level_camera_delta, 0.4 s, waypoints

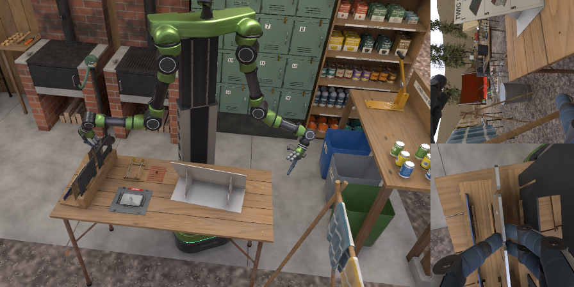R -675 1376 1606, 17 97 14, 97 -14 -21, 0, tips 0 -7 144, 12 7 146, -12 7 147. L 506 1405 1512, -60 24 -77, 15 97 20, 126, tips 0 75 145, 12 -74 147, -12 -74 147. Base. Camera 1565, 3 64 77, 100 -4 0

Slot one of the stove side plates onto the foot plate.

R515344460499498500500t500522486i500482491m500480489 L500500500500500500500 B500500500
